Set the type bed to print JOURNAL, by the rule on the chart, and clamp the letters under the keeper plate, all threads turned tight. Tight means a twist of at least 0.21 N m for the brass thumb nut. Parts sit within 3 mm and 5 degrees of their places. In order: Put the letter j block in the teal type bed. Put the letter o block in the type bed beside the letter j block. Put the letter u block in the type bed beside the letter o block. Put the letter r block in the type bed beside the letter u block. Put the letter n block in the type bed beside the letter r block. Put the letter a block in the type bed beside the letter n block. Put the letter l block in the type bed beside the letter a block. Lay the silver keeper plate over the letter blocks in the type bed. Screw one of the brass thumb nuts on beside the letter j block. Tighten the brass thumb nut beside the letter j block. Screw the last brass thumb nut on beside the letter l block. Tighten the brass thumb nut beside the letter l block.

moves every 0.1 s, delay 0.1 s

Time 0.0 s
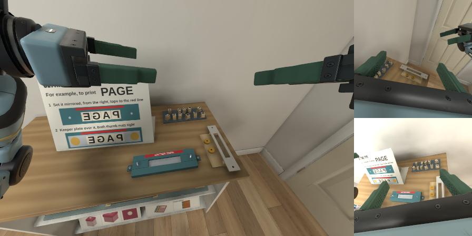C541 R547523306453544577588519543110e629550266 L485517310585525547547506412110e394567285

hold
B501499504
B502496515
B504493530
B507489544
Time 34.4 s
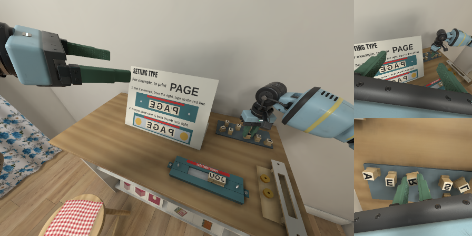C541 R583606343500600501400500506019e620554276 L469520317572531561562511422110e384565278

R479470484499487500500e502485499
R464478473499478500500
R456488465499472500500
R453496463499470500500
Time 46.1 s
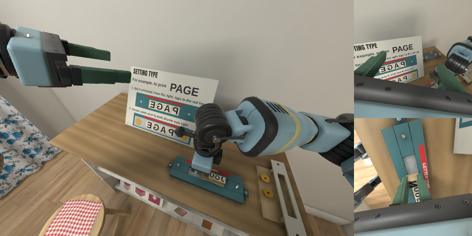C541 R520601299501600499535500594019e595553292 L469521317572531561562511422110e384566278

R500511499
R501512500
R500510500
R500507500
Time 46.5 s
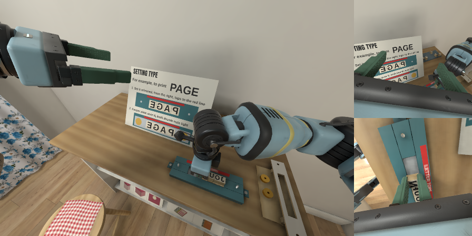C541 R520605299501600499535500594019e595555292 L469521317572531561562511422110e384566278

R500505500
R501504499
R501503499
hold
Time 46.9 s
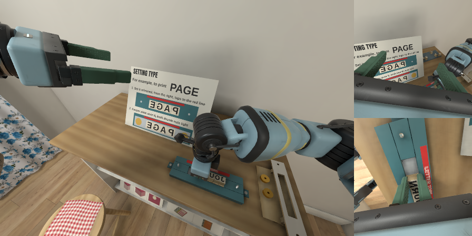C541 R520607299501600500535500594019e595556292 L469521317572531561562511422110e384566278

hold
hold
R500500499500500500510
R500500499500500500508
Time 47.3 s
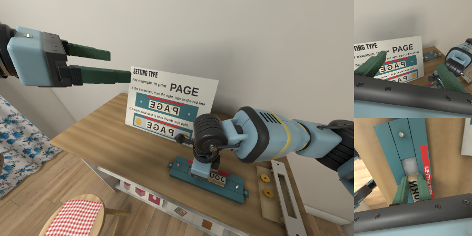C541 R520608299501600500535500594021e596556291 L469521317572531561562511422110e384566278

hold
hold
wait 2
R500494500
R501487501
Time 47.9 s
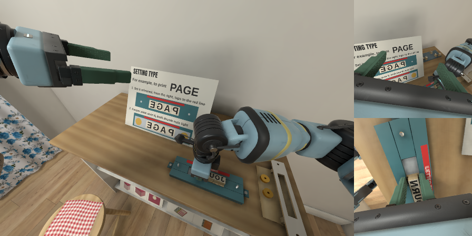C541 R520608299501600500535500594027e596556292 L469521317572531561562511422110e384566278

R505478503500497500500
R513472506499493500500
R530476512499484500500
R545486519499476500500
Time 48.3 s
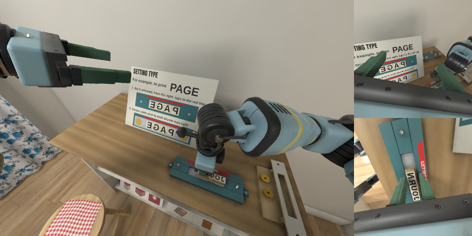C541 R525598301501600499528500596027e601550289 L469521317572531561562511422110e384566278

R554494523499471500500
R556498524499469500500
R557500524498469500500
R556500524498469500500
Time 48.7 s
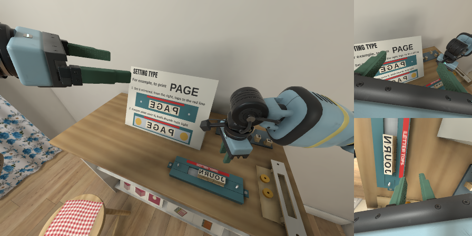C541 R548595311500600500485500599027e618550278 L469521317572531561562511422110e384566278

R556500524499469500500
R556500524500469500500e522495477
R556500524499469500500e517494481
R556500524499469500500
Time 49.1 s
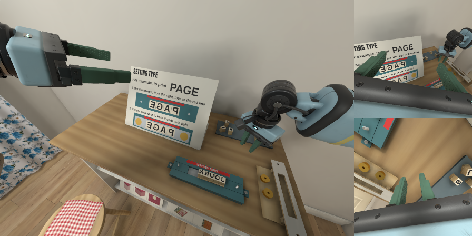C541 R569595320500600500448500585027e626548270 L469520317572531561562511422110e384566278

R556500524500469500500
R553503523500470500500
R544509519500475500500
R532514514500481499500
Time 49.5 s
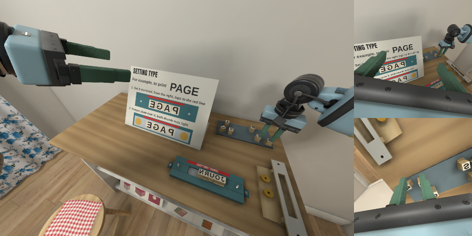C541 R594595330499600500416499554027e631548264 L469520317572531561562511422110e384565278

R517516508500490499500
R505513503
R500508500500499500500
hold
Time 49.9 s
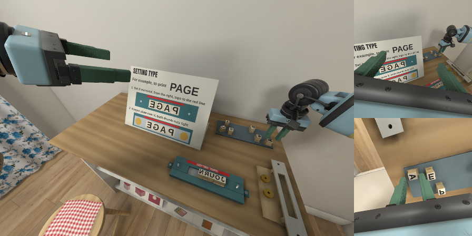C541 R603602334500600500408500538027e631550263 L469520317572532561562511422110e384565278

hold
hold
R500501500
R501504500
R501507500
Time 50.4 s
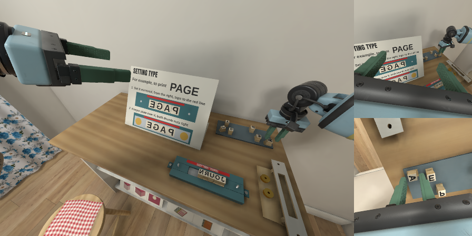C541 R603602334500600500407500538027e631550263 L469520317572531561562511422110e384565278

R501510500
R500511500500499499500
R500511500
R499508500500500500500
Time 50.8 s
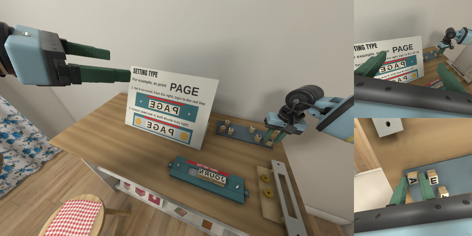C541 R603607334501600500407501537027e631552263 L469520317572531561562511422110e384565278

R500505500
hold
hold
R500500500500500500488
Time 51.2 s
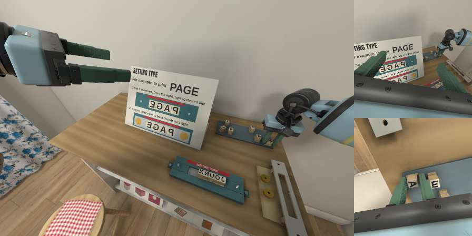C541 R603608334500600500407500537027e631552263 L469520317572531561562511422110e384565278

hold
hold
hold
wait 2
R500494500
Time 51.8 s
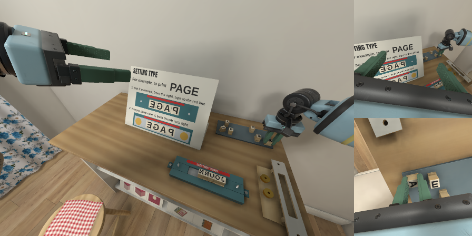C541 R603608334500600500407500537019e631552263 L469520317572531561562511422110e384565278

R499486500
R496474499501502500500
R490467496500505500500
R473470489500515500500e499487502
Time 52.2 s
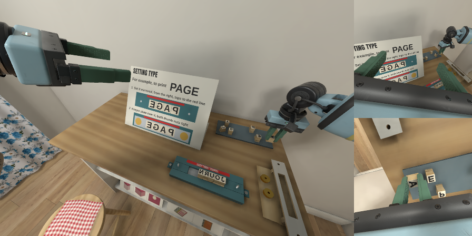C541 R602600334500600501408500539019e631550263 L469520317572531561562511422110e384565278

R454480482500524500500
R444490479501528500500
R441497478501530500500
R440500477501531500500
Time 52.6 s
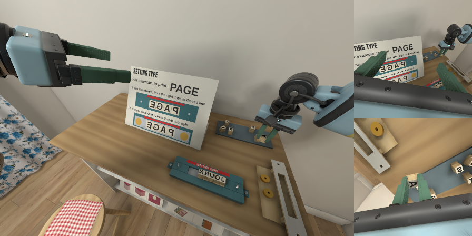C541 R579593325501600501431500573019e628548268 L469520317572531561562511422110e384566278

R440501477501531501500e482500521
R440501477501531501500e479499523
R440500478501531501500e473500526
R441500478501532501500e467501528
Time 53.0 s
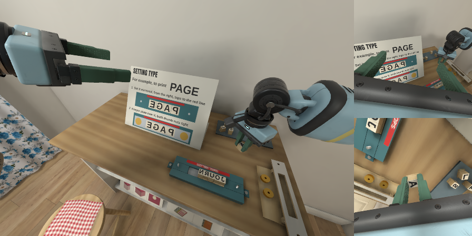C541 R556593316500600501465500594019e622547275 L469520317572532561562511422110e384565278

R441500478501532501500e464500528
R441501477501531501500e459500528
R443502478501530501500
R451507481501526501500
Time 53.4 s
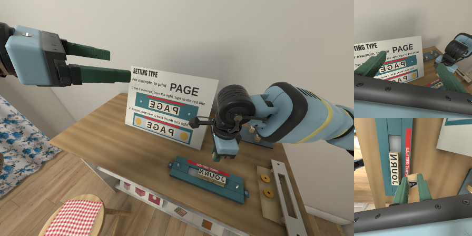C541 R527593305500600500516500599019e601548290 L469520317572532561562511422110e384565278

R461511486500520501500
R478514492500512501500
R492513497
R499508499
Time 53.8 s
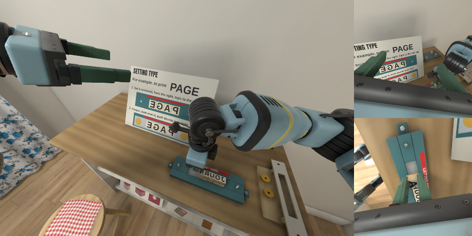C541 R516598301500600500535500594019e592550294 L469520317572531561562510422110e384565278

hold
hold
hold
R500501500500501500500
R500503500
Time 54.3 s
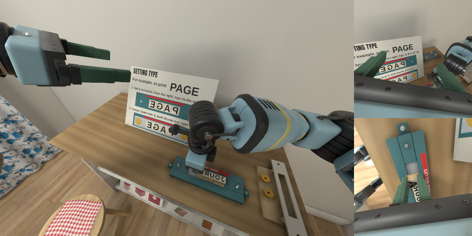C541 R516599301500600500535500594019e592551294 L469520317572531561562511422110e384565278

R500507500
R500510500
R500511500
R500511500
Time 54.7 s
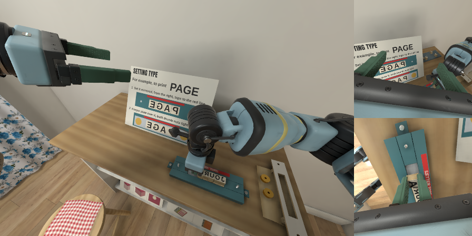C541 R516603301500600500536500593019e592554293 L469520317572532561562511422110e384565278

R500510500
R500508500
R501505500
R501504499
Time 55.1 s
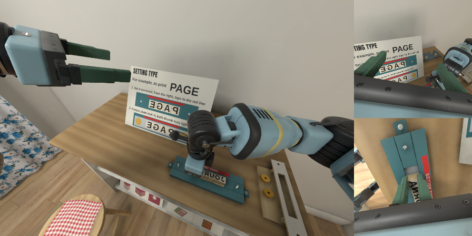C541 R516606301500600500536500593019e592555293 L469520317572531561562511422110e384565278

R501502499
R500501499
hold
hold
R500500499500500500510
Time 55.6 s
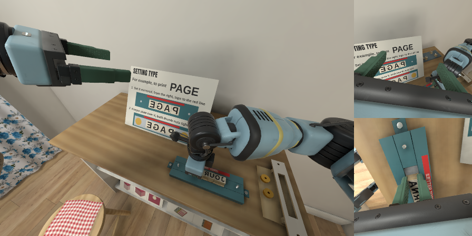C541 R516607301500600500536500593019e592556293 L469520317572532561562511422110e384565278

R500500499500500500508
R500500500
hold
hold
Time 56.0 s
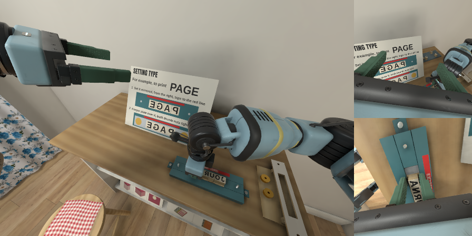C541 R516607301500600500536500593027e592556293 L469520317572531561562511422110e384565278

hold
R500495500
R501487500
R504476502500502500500
R510470504500506500500
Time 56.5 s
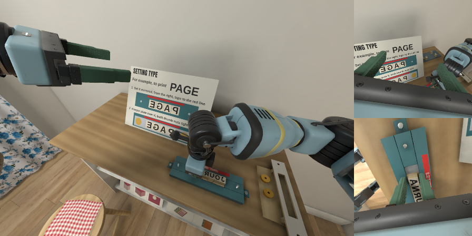C541 R516605300500600500536500593027e592554293 L469520317572531561562511422110e384565278

R528476510500516500500e523484491
R546487517500526500500e539489482
R554495523500531501500
R555499528500533501500
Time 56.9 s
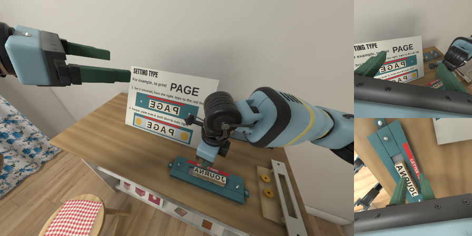C541 R531595306500600500561500579027e607548286 L469520317572531561562511422110e384565278

R552500532500532500500
R549500536500531499500
R545500541500525499500
R541500545501518500500
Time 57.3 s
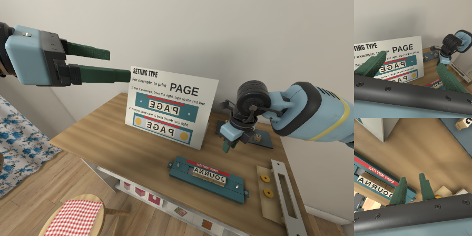C541 R553595321500600500590500543027e617549279 L469520317572531561562511422110e384565278

R534499550501510500500
R524499555
R504499556e468494524
R486501551e457492530
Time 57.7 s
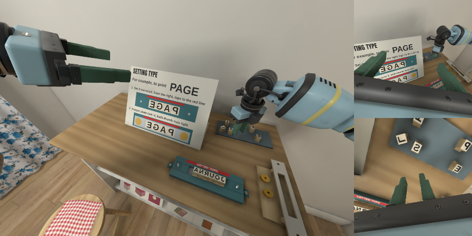C541 R566595340499600500595501531027e614548281 L469520317572532561562511422110e384565278

R476508534501499499500e462499523
R476516516
R485517506
R494515501
